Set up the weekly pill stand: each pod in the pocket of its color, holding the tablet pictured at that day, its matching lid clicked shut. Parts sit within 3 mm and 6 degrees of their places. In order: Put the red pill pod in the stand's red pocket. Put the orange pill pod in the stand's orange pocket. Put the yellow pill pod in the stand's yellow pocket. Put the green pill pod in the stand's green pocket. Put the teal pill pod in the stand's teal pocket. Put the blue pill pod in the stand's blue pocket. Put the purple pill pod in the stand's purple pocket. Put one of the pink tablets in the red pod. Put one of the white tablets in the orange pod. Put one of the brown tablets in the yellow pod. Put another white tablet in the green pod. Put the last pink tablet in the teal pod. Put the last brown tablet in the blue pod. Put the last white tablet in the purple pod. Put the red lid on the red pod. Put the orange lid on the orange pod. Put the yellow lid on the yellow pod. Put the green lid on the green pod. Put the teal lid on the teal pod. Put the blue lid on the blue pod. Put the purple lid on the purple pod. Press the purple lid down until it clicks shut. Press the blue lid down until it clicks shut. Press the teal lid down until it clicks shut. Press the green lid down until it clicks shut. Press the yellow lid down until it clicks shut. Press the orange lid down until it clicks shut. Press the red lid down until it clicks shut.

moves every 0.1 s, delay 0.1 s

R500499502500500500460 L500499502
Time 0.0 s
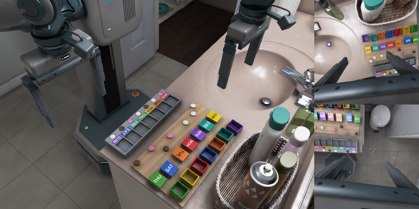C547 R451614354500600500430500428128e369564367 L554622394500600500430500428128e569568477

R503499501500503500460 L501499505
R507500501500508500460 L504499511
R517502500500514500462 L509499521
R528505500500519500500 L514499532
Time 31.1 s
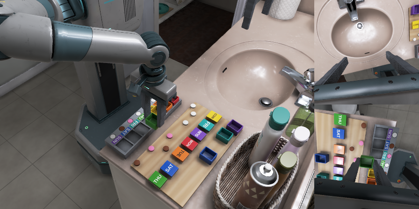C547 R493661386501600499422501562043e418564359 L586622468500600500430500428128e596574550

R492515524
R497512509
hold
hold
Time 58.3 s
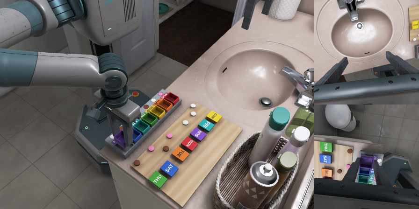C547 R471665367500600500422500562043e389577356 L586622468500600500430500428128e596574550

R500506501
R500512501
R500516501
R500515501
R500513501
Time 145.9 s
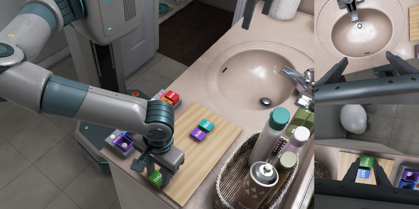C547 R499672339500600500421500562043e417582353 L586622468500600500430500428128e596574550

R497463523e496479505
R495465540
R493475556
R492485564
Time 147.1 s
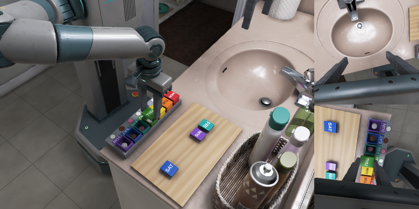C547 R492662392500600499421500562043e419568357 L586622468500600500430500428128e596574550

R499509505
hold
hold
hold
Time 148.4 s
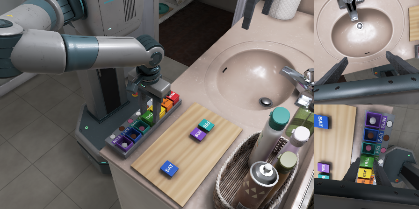C547 R492669392500600500421500562043e421572356 L586622468500600500430500428128e596574550

hold
hold
R499501501500500500511
hold
hold
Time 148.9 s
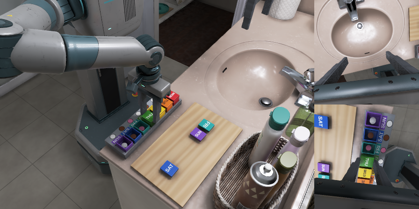C547 R492669393500600500421500562054e421572356 L586622468500600500430500428128e596574550

hold
R499496501
R499491500e499494502
R506485500e503491503
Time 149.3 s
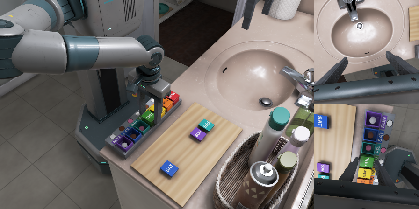C547 R492669393500600500421500562054e421571356 L586622468500600500430500428128e596574550

R517479499e511488505
R533480498e527490507
R549486496500501500500e542494509
R561493495500501500503e553500511
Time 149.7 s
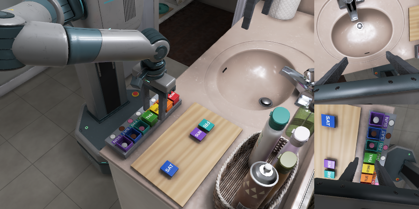C547 R499662392500600500421500562054e428568359 L586622468500600500430500428128e596574550

R567497495e558505513
R567500495e558509515
R567503495e558512517
R560509495499501499500
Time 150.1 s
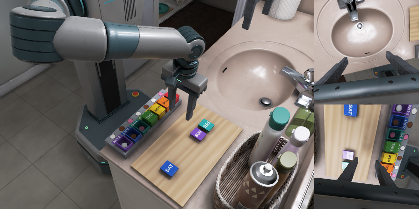C547 R523662390499600500422499563057e449570364 L587622468500600500430500428128e596574550

R549517496
R533522497
R517521498
R505515498
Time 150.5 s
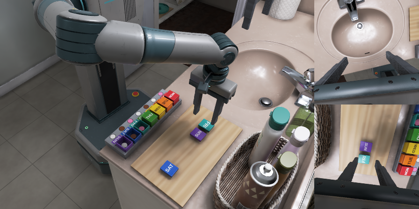C547 R539668389499600500423499563057e461576368 L587622468500600500430500428128e596574550

hold
R498502499500500499500
hold
hold
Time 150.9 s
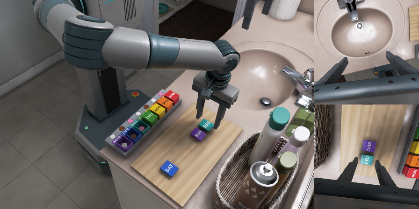C547 R540671389500600500423500563057e461577368 L586622468500600500430500428128e596574550

hold
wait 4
R498504500500501500500
R498509500
R498512500500501500500
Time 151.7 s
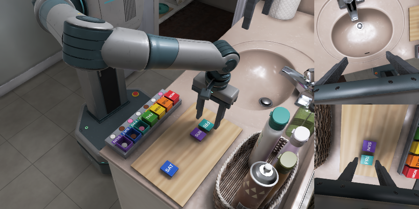C547 R540671389500600500423500564057e461578368 L587622468500600500430500428128e596574550

R499511500
R498508500
R498505500
hold
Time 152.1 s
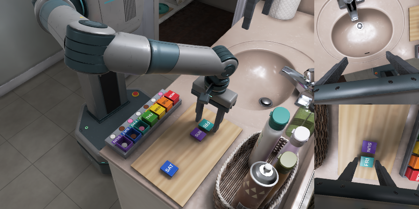C547 R540675389500600500423500564057e462580367 L587622468500600500430500428128e596574550

hold
R499499500500500500480
hold
hold
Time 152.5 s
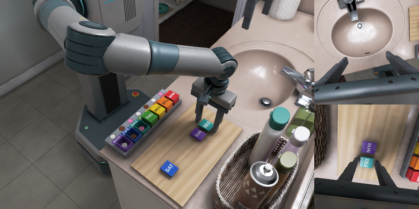C547 R540676388500600500423500564043e462580367 L587622468500600500430500428128e596574550

hold
R499499500500500499493
R499499500500500499504
hold
hold
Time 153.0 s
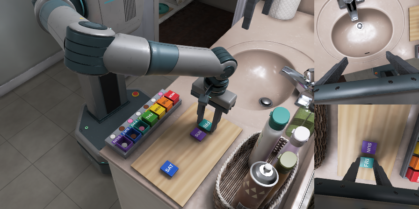C547 R540676388500600500423500564043e462580367 L587622468500600500430500428128e596574550

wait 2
R499494501
R498487501
R496475500
R491466500
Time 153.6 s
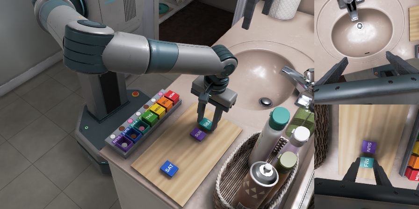C547 R540672389501600500423501564043e461578367 L587622468500600500430500428128e596574550

R475463498e477476496
R457466497
R441476495500499501500
R433487495
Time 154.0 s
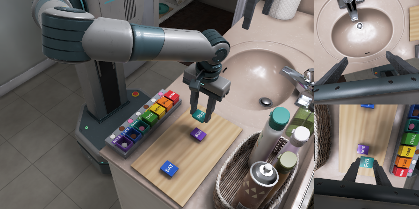C547 R527660387501600499423501564043e448569364 L587622468500600500430500428128e596574550

R431495494
R431499494501499501500e439498485
R431501495
R432502496
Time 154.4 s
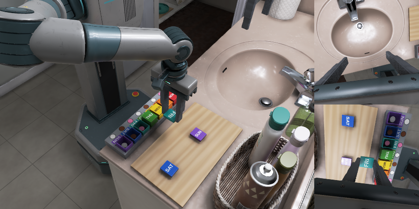C547 R504659385501600500422501563043e426568358 L586622468500600500430500428128e596574550

R440505496500499501500
R451507496
R469511498
R485512500
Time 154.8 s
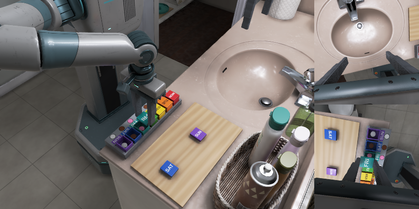C547 R485662384500600500422500562043e408571356 L586622468500600500430500428128e596574550

R496509501
hold
hold
R499499500
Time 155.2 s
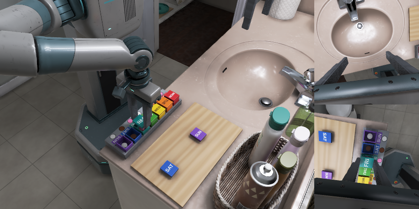C547 R485664384500600500422500562043e408572355 L587622468500600500430500428128e596574550

hold
R499500500
R500503501e503499500
R500507501
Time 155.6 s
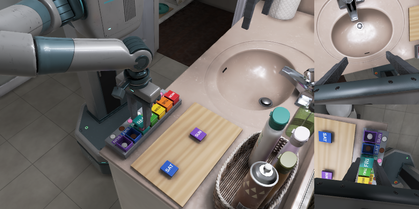C547 R484665383500600500422500562043e408572355 L586622468500600500430500428128e596574550

R500509500
R499509500
R500508500
R499506501
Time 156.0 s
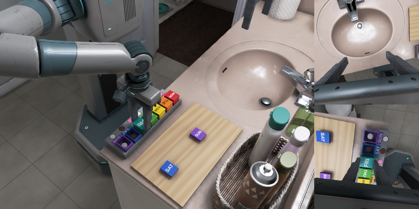C547 R485668383500600500422500562043e409574355 L586622468500600500430500428128e596574550

R499504501
hold
hold
R499501501500500500511
hold
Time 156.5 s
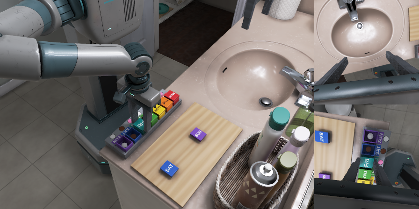C547 R485669383500600500422500562048e409574355 L586622468500600500430500428128e596574550

hold
R500499500
R500495500
R500488500
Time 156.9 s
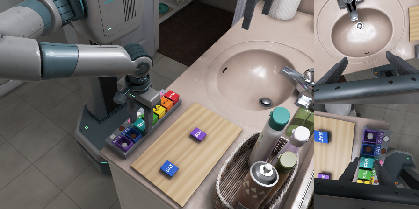C547 R485669383500600500422500562054e409574355 L586622468500600500430500428128e596574550

R504482493
R512479479
R522482463500501500500e508496501
R530488451e517500500
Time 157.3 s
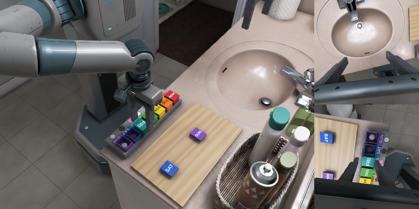C547 R487663379500600500422500562054e409572355 L586622468500600500430500428128e596574550

R534495445500501500503e523504499
R535500443e529507499
R533507445
R530515450
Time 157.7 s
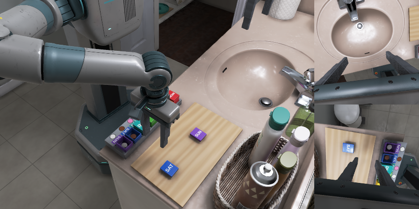C547 R499662360500600501422499563057e418574355 L586622468500600500430500428128e596574550

R522521463
R512522479
R504517492
R500509499
